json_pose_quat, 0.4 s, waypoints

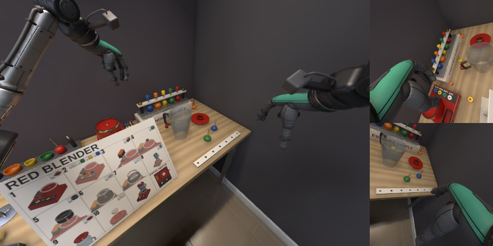R 375 -248 338, 0 1 -100, 100 0 0, 96, tips 15 -12 123, 23 106 124, 6 106 125, -10 40 66, -21 39 60. L 570 243 414, 1 -1 -100, -99 11 -1, 35, tips 15 -21 125, 24 -71 126, 6 -71 125, -10 -40 66, -22 -39 59. Base. Head 0 36. Camera 108 1 576, 78 0 -63, 0 -100 0
{"right": {"position": [0.375, -0.248, 0.338], "rotation": [0.004, -0.708, -0.707, -0.002], "gripper": 0.096, "thumb": [0.015, -0.012, 0.123], "index": [0.023, 0.106, 0.124], "middle": [0.006, 0.106, 0.125], "ring": [-0.010, 0.040, 0.066], "little": [-0.021, 0.039, 0.060]}, "left": {"position": [0.570, 0.243, 0.414], "rotation": [0.002, -0.667, 0.745, -0.005], "gripper": 0.035, "thumb": [0.015, -0.021, 0.125], "index": [0.024, -0.071, 0.126], "middle": [0.006, -0.071, 0.125], "ring": [-0.010, -0.040, 0.066], "little": [-0.022, -0.039, 0.059]}, "base": [0.000, 0.000, 0.000], "head": [0.000, 0.629]}

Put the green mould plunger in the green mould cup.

{"right": {"position": [0.376, -0.249, 0.338], "rotation": [0.005, -0.708, -0.707, -0.002]}, "left": {"position": [0.571, 0.242, 0.414], "rotation": [0.002, -0.667, 0.745, -0.004], "little": [-0.021, -0.039, 0.059]}, "base": [0.055, -0.098, 0.076], "head": [-0.003, 0.626]}
